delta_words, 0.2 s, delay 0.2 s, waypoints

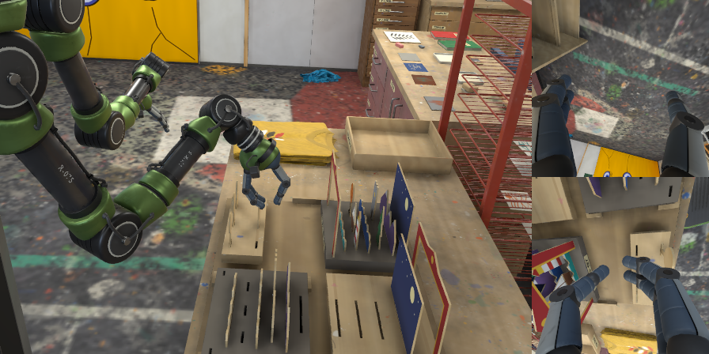R 26 662 1091, 17 99 0, -98 17 5, 19, tips 0 -24 145, 12 11 147, -12 11 147. L -375 755 1666, 7 97 24, -97 11 -20, 126, tips 0 75 145, 12 -74 147, -12 -74 147. Camera 845, 2 48 88, 100 -4 0

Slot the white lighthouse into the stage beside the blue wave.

R left 17 down 15 away 99 tipleft 4 open 1t500500500i500500499m500500499 L right 0 tipaway 0
